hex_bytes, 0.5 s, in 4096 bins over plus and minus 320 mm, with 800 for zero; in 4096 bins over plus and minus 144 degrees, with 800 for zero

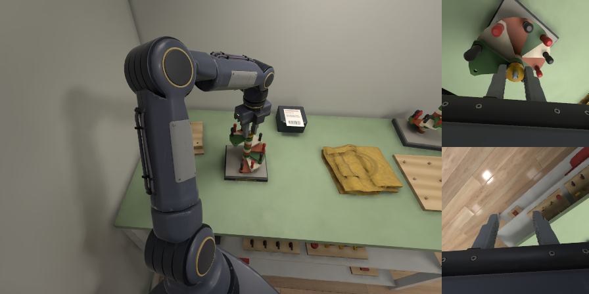R 533 489 4, 0 100 0, -75 0 66, 50. L 101 540 533, 0 100 0, 88 0 48, 25. Base. Head 45 49. Camera 729, 0 76 65, 100 0 0

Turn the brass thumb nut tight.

8008008008008008008B980080080080180088AD96800800800800800
